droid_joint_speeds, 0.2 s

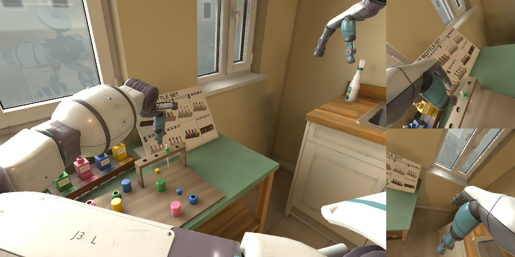R joints 128 53 -54 104 -105 105 -136, 706 -281 1320, 0 0 -100, 100 0 0, 119, tips 21 -14 152, 30 130 154, 6 130 155. L joints 131 67 -97 104 77 -54 27, 791 350 1037, 7 -2 -100, -96 26 -8, 16, tips 22 -32 153, 23 -83 155, 9 -55 92. Torso joints 394. Base. Camera 36 400 1455, 86 -21 -46, -24 -97 -2

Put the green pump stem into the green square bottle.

[0.00, 0.00, 0.00, 0.00, 0.00, 0.00, 0.00, 0.00, 0.000, 0.000, 0.000, 0.000, 0.000, 0.000, 0.000, 0.000, 0.000, -0.06, -0.06, 0.00, 0.11, -0.16, -0.04, 0.21, 0.86, 0.000, 0.000, 0.000, 0.000, 0.000, 0.000, 0.000, 0.000, 0.000, 0.000, 0.000, 0.000, 0.00]
